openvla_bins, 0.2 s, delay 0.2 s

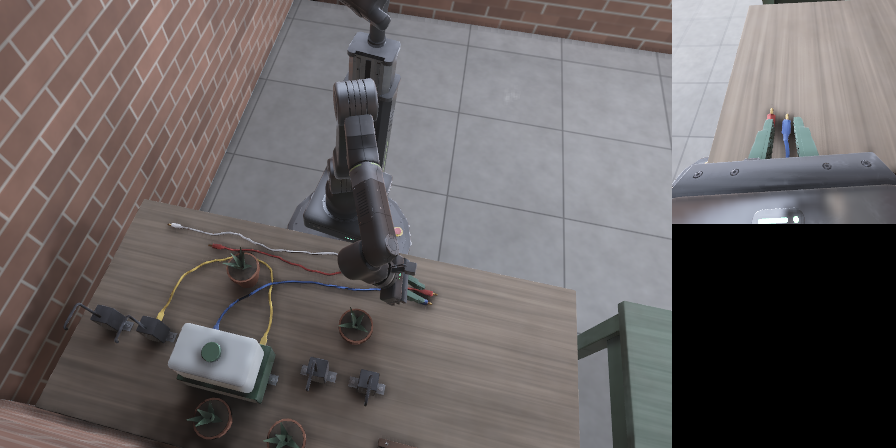R 210 174 1110, 71 42 56, -13 87 -48, 25. Base. Camera 1981, 0 -48 -88

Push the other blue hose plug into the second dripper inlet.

133 139 144 128 136 143 59 128 128 128
